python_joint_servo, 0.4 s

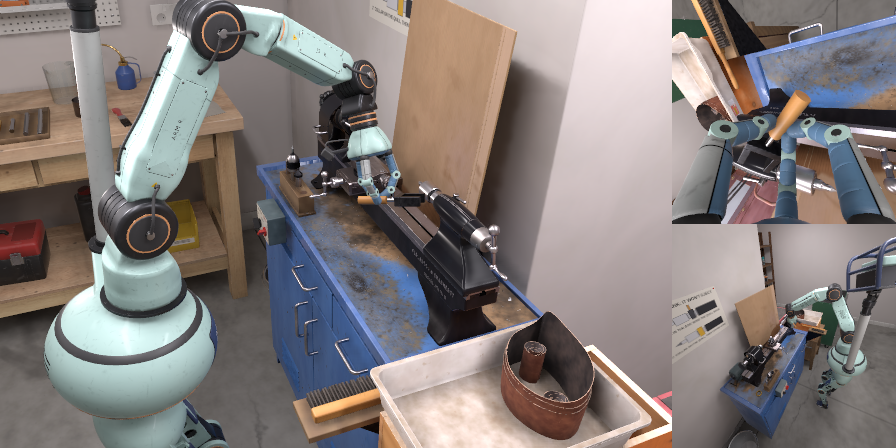R joints -12 18 100 -32 64 -19, 484 -14 1114, 6 -46 -89, 68 67 -30, 10, tips 0 -18 145, 6 9 141, -4 9 141. Torso joints 312. Base. Camera -34 -1054 1755, 32 79 -52, 93 -37 0
arm.servo_j([-0.215, 0.309, 1.748, -0.558, 1.113, -0.336])
arm.gripper.move(0.010)
arm.move_thumb(0.000, -0.018, 0.145)
arm.move_index(0.006, 0.009, 0.141)
arm.move_middle(-0.004, 0.009, 0.141)
torso.move(0.312)
base.move(0.000, 0.000, 0.000)

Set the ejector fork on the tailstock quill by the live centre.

arm.servo_j([-0.250, 0.379, 1.542, -0.697, 1.329, -1.013])
arm.gripper.move(0.019)
arm.move_thumb(0.000, 0.012, 0.127)
arm.move_index(-0.017, -0.010, 0.119)
arm.move_middle(0.018, -0.011, 0.118)
